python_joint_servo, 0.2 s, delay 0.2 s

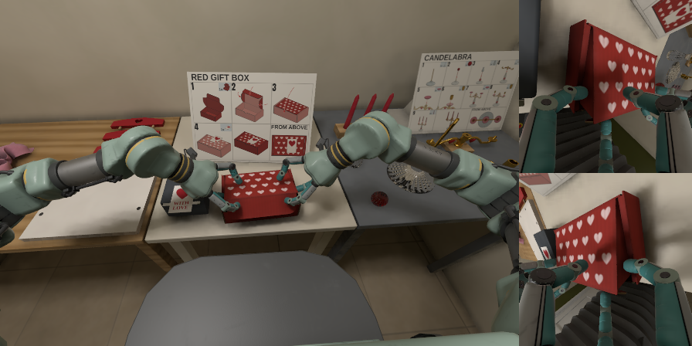R joints 63 50 -65 120 -115 79 -6, 440 -108 106, 9 58 -81, -65 -58 -49, 60, tips 0 -37 147, 33 19 146, -33 19 147. L joints 70 44 -75 125 -124 73 16, 432 52 105, 15 -57 -81, 71 -51 49, 60, tips 0 37 146, 32 -19 146, -34 -19 147. Torso joints 289. Base. Camera 103 -5 561, 66 -4 -75, -6 -100 0
right.servo_j([1.095, 0.877, -1.126, 2.099, -2.010, 1.382, -0.111])
right.gripper.move(0.060)
right.move_thumb(0.000, -0.037, 0.147)
right.move_index(0.033, 0.019, 0.146)
right.move_middle(-0.033, 0.019, 0.147)
left.servo_j([1.214, 0.773, -1.312, 2.183, -2.167, 1.278, 0.283])
left.gripper.move(0.060)
left.move_thumb(0.000, 0.037, 0.146)
left.move_index(0.032, -0.019, 0.146)
left.move_middle(-0.034, -0.019, 0.147)
torso.move(0.289)
base.move(0.000, 0.000, 0.000)

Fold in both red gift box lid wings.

right.servo_j([1.047, 0.885, -1.026, 2.018, -1.814, 1.395, 0.024])
right.gripper.move(0.062)
right.move_thumb(0.000, -0.040, 0.147)
right.move_index(0.034, 0.019, 0.146)
right.move_middle(-0.033, 0.019, 0.146)
left.servo_j([1.137, 0.805, -1.181, 2.127, -1.963, 1.238, 0.409])
left.gripper.move(0.061)
left.move_thumb(0.000, 0.039, 0.146)
left.move_index(0.033, -0.019, 0.146)
left.move_middle(-0.032, -0.021, 0.147)
